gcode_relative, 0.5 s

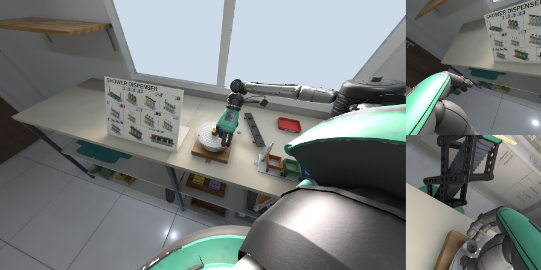R 354 -351 109, -1 -1 -100, -55 84 0, 32, tips 15 23 125, 24 70 126, 6 70 126, -10 42 59, -22 41 53. L 381 196 391, 0 0 -100, -100 0 0, 96, tips 15 12 123, 21 -106 124, 4 -106 125, -13 -107 122, -28 -104 102. Base. Head -32 45. Camera 82 -43 555, 58 -37 -72, -53 -85 2

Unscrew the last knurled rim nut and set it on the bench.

T1 G91 G1 X0.1 Y0.9 Z-0.1 A0.3 B-0.2 C-58.2 S33.2
T1 M100 (thumb) -0.2 0.9 0.0
T1 M100 (ring) 0.1 -0.7 3.6
T1 M100 (little) 1.1 -2.4 4.7
